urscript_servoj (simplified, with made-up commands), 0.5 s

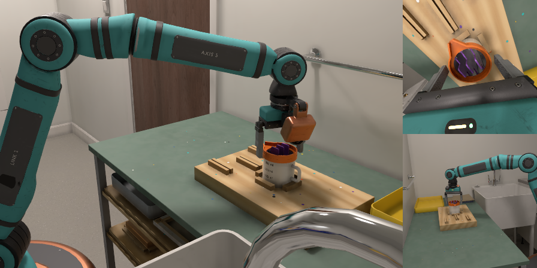R joints -33 17 85 0 78 78, 709 415 135, 0 0 -100, 72 70 0, 106. Base. Camera 983 -550 574, -43 82 -37, 89 46 -1
servoj([-0.5698, 0.3019, 1.4804, -0.0013, 1.3555, 1.3670])
rq_move(8)
set_base([0.000, 0.000, 0.0000])

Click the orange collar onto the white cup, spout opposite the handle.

servoj([-0.5700, 0.2949, 1.3744, -0.0013, 1.4682, 1.3671])
set_base([0.000, 0.000, 0.0002])
